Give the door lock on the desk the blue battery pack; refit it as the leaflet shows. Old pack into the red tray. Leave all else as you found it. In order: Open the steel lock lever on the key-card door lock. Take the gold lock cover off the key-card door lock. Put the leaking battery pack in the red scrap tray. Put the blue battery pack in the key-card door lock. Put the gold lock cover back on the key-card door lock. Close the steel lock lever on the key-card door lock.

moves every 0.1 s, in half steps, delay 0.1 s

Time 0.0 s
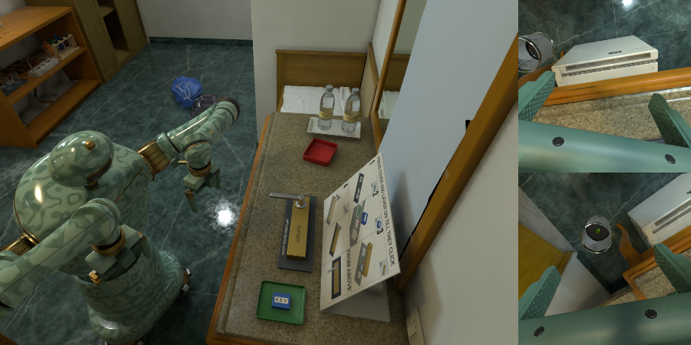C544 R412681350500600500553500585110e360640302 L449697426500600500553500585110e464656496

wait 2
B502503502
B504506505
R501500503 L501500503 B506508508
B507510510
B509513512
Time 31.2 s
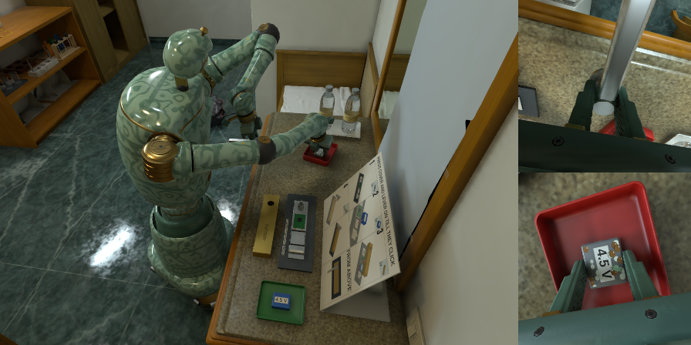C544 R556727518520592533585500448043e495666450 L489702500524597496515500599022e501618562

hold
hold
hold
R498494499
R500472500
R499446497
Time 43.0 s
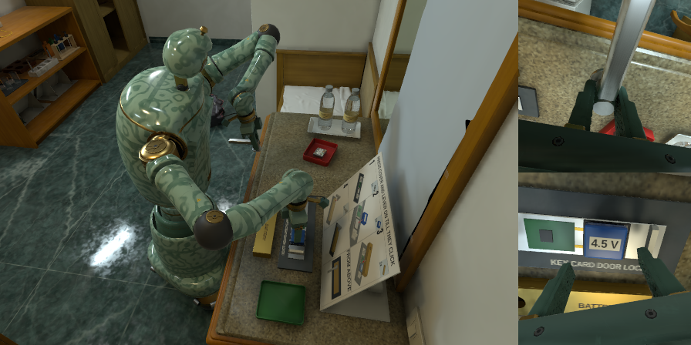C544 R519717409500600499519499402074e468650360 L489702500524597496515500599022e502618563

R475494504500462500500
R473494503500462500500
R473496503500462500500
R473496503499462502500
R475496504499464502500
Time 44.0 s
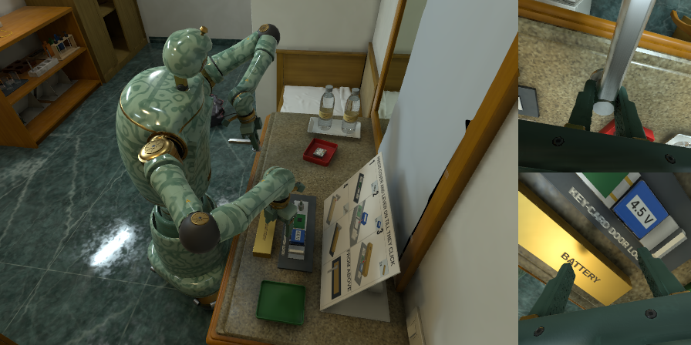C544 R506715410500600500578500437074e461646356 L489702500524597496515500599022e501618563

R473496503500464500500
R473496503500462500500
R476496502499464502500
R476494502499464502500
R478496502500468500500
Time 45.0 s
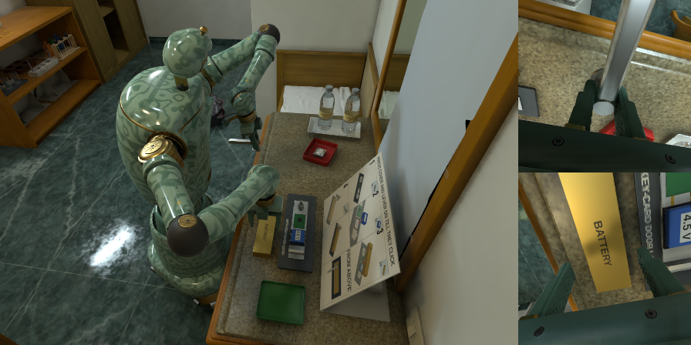C544 R495714411500600500599500485074e455645353 L489702500524597496515500599022e502618563

hold
R504514525
R506528547
R509540561
R508544559
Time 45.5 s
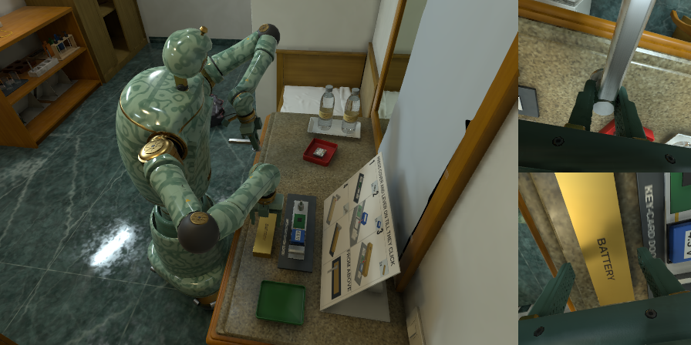C544 R496718417500600499599500484074e461646356 L489702500524597496515500599022e501618562

R505548538
R499544515
R497526501
R498508499
hold
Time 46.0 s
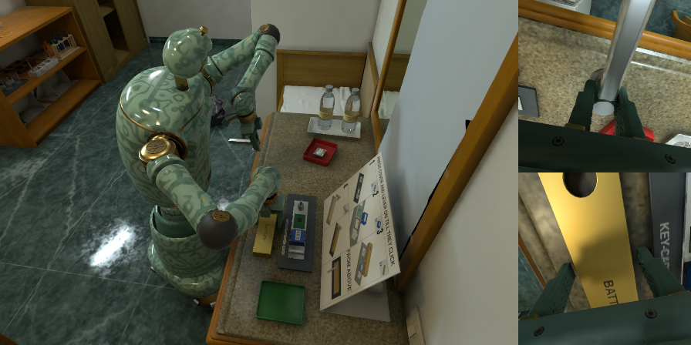C544 R497728424499600499599500484074e470651362 L489702500524597496515500599022e502618563

hold
R500498500500500500460
R500498500500500500460
R497500501500500500460
R497500501500500500490
R498496499500500500490
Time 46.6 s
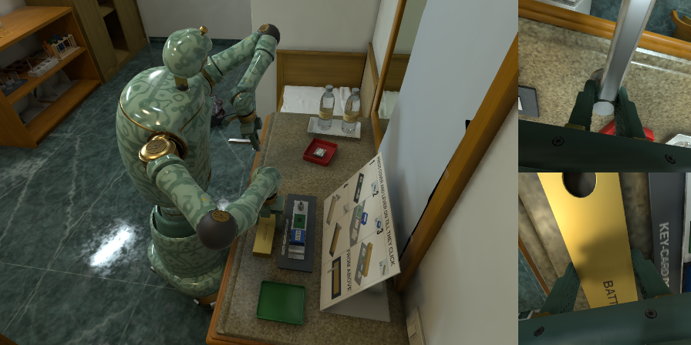C544 R497728424500600499599500484057e470651361 L489702500524597496515500599022e502618563

R500482500500500500490
R500460500
R500432500
R506412500e489452494
R536424496500500500500e499454502
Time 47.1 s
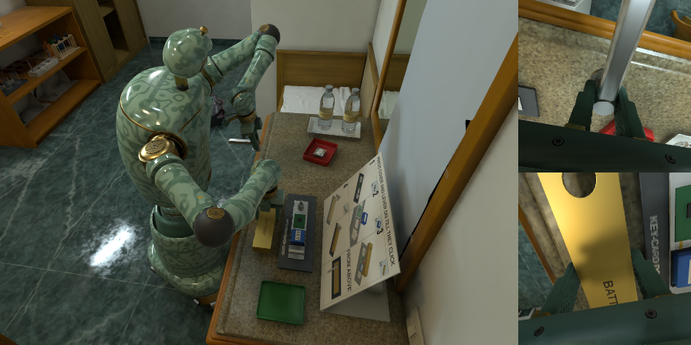C544 R498718423500600500599500484057e468648361 L489702500524597496515500599022e502618563

R568450489
R593476486
R600492484
R587506485
R566512488
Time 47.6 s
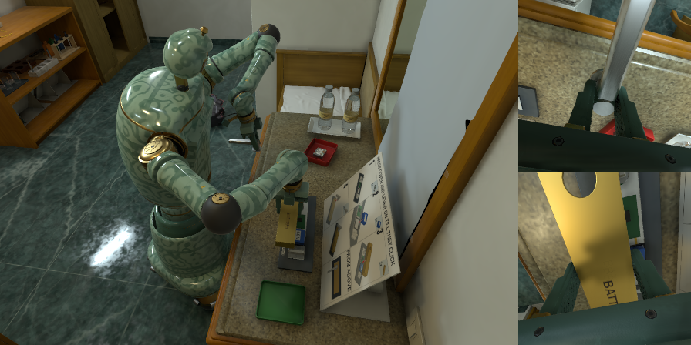C544 R518709420499600500599501484057e473641365 L489702500524597496515500599022e502618562

R536510494
hold
hold
hold
hold
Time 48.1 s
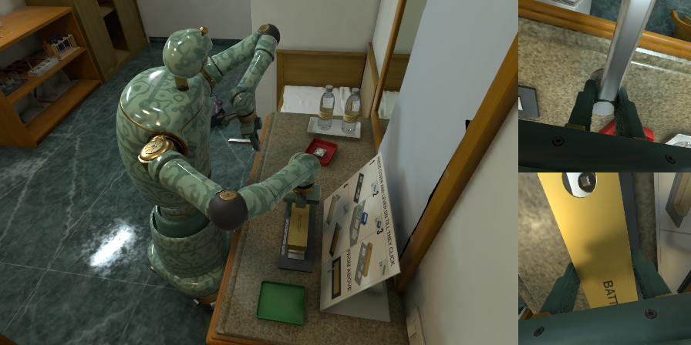C544 R525711419500600500599500484057e477642368 L489702500524597496515500599022e501618563

hold
R498524499
R498548499
R498554499
R500542500
R499534502
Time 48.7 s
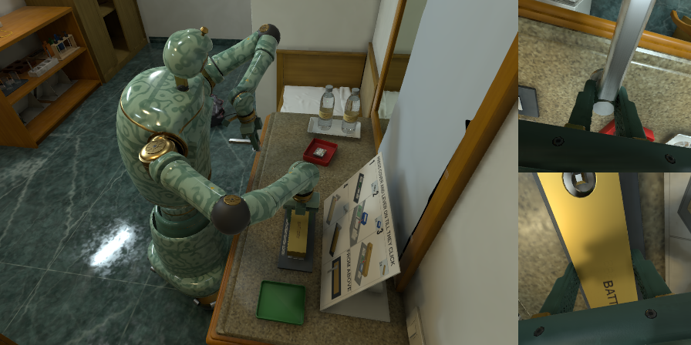C544 R525719419500600500599500484057e478646368 L489702500524597496515500599022e501619563

R497530501
R498518499
hold
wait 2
R500508500
R500512500
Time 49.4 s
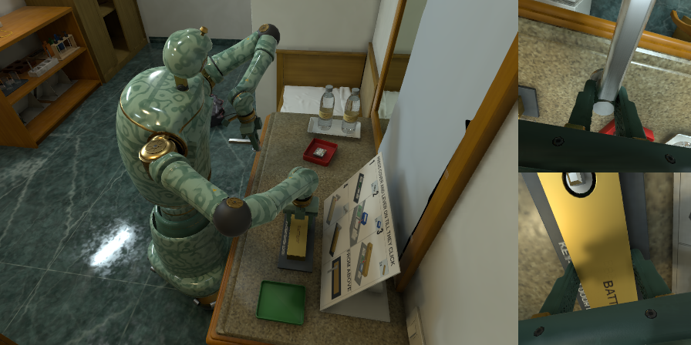C544 R525725419500600500599500484057e478649369 L489702500524597496515500599022e502619563

R500518500
R498524499
hold
hold
R500510500
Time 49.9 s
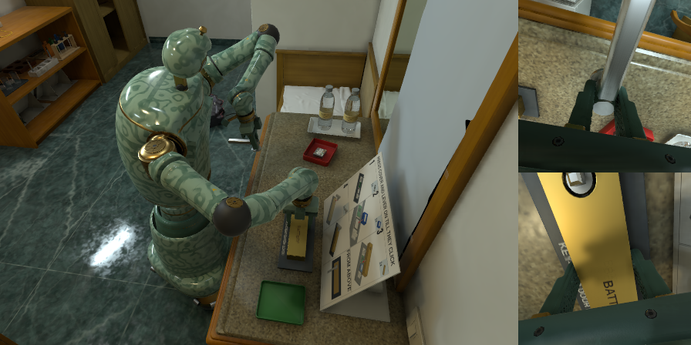C544 R525725419500600500599500484057e478650369 L489702500524597496515500599022e502619563

R500500500
R500496500
R500494500
R500492500
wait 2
R500494500500500500518
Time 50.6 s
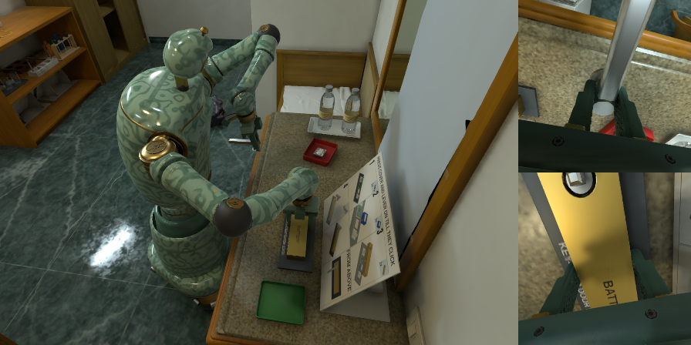C544 R525725419500600500599500484057e478650369 L489702500524597496515500599022e501618563

hold
hold
hold
R498486499 L507500488
R498458499 L521502465
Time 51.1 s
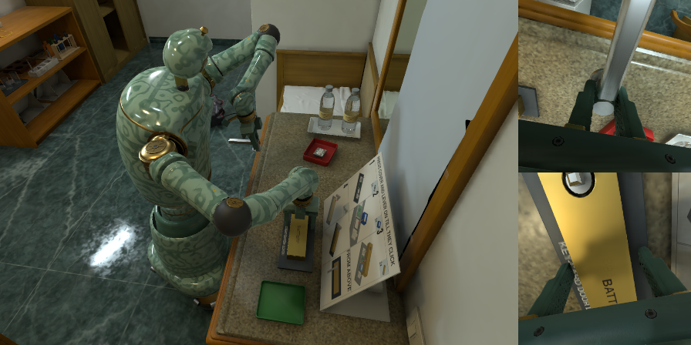C544 R525725419500600500599500484075e478649369 L489702500524597496515500599022e501618563

R498432499 L537502441
R498412499 L551504421
R485418482 L558506413
R465440451 L561506410
R449468425 L560506407
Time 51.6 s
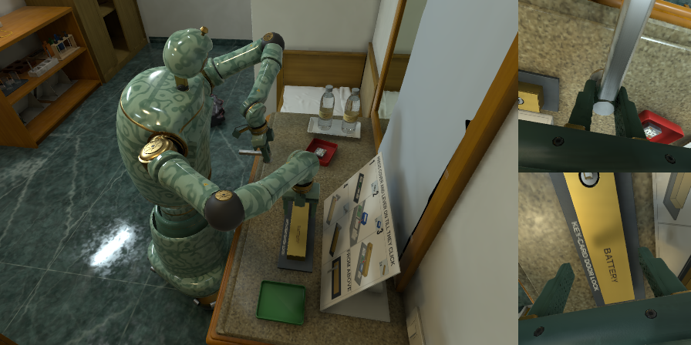C544 R523706416500600500599500484075e475641367 L502704481523597497515500599022e505622549

R441488412 L560504407
R437498410 L560504409
R435500410 L560504409500502500500
R443500419 L560506409
R453500431 L560506407
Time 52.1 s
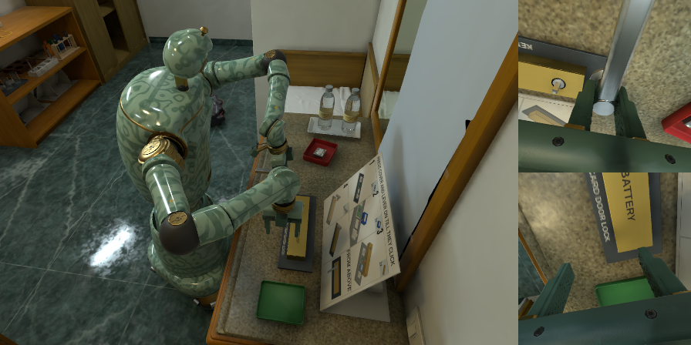C544 R507703394501600500599499484075e452641352 L518705457522597498515499599022e507629530

R468500454 L555510416
R484500479 L545518431
L531518456
L513510481
hold
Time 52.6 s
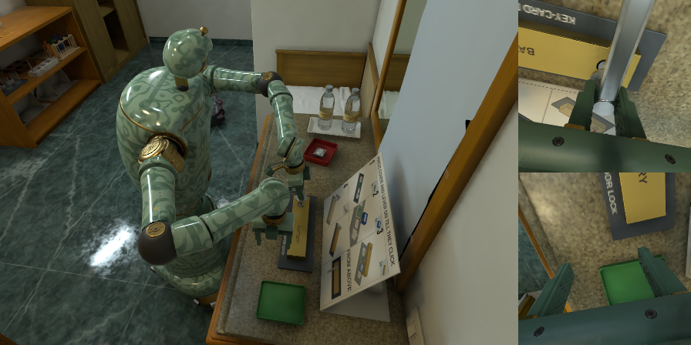C544 R502703386500600500599500484075e441644348 L529709439522597497515499599022e503641511

hold
hold
L499508502
L499520502498498499500
L500526500
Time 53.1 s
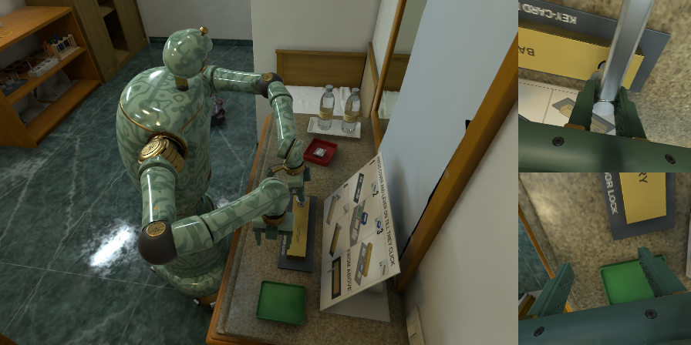C544 R502704386500600500599500484075e441644348 L529711439523597497515500599022e503642510

L500526500
L501524503
L501524503
L502514501
L502504501
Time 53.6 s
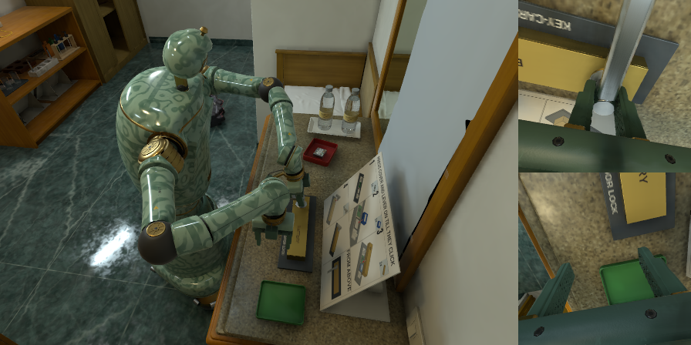C544 R502703386500600500599500484075e441644348 L529718439523597496515500599022e503646510

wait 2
R500500500 L502508501
L501512503
L501518503
L502522501
L504522501
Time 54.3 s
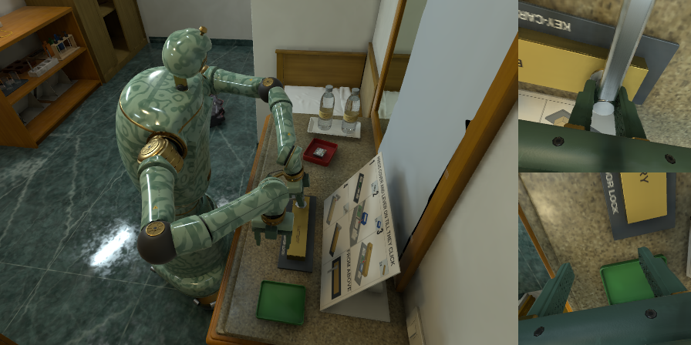C544 R502703386500600500599500484075e441644348 L529718439523597496515501599022e503646510

L504520501
L501510503
L499500502
L499496502
L499494502
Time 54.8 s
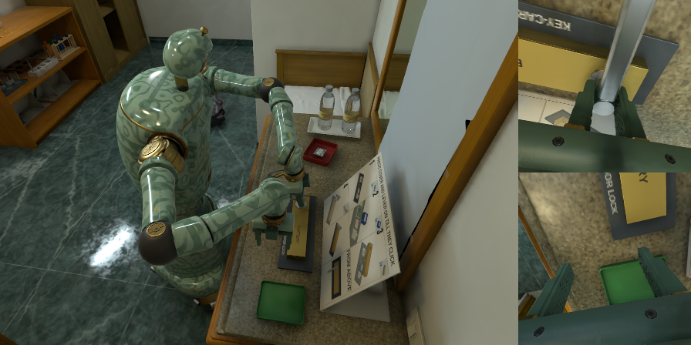C544 R502704386500600500599500484075e441644348 L529718439523597496515500599022e503646510

hold
hold
L499494502501500498526
hold
hold
hold
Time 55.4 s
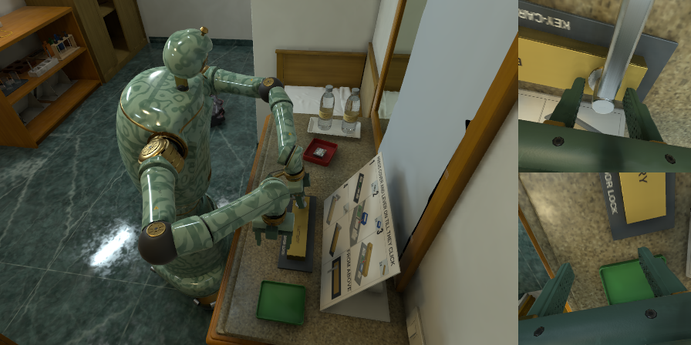C544 R502703386500600500599500484075e441644348 L529717439523597497515500599048e503646510

L500494500
L500472500
L496446500
L482428504
L464420506
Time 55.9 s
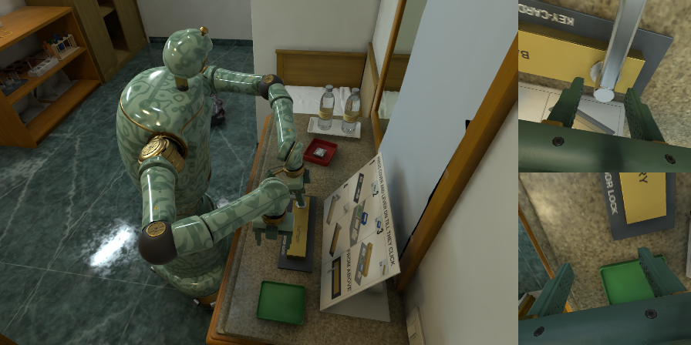C544 R502704386500600500599500484075e441644348 L529713439523597497515500599048e503642511

L439426509
L421438511
L425452513
L441464510
L466480506
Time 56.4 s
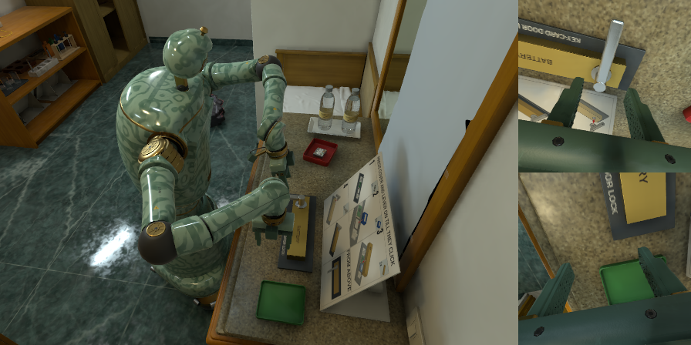C544 R502704386500600500599500484075e441644348 L514694442524597496515500599048e501627515

hold
hold
hold
hold
hold
